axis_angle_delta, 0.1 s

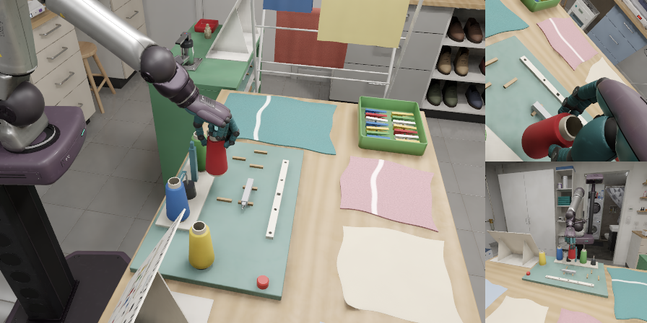R 551 -63 1068, 0 0 -100, 100 4 0, 37, tips 15 21 124, 23 72 125, 6 73 126, -10 41 58, -21 40 53. Base. Camera 621 -857 1637, 0 78 -62, 100 1 1

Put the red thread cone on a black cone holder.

position: -5.3 -1.8 2.2; rotation: 0.09 0.17 -0.98 3.1; gripper: 2.2; thumb: 0.1 1.5 -0.3; index: -0.1 -0.7 -0.1; middle: 0.0 -0.8 -0.3; ring: 0.0 0.1 -0.2; little: 0.0 0.1 -0.1
base: 0.0 0.0 0.0
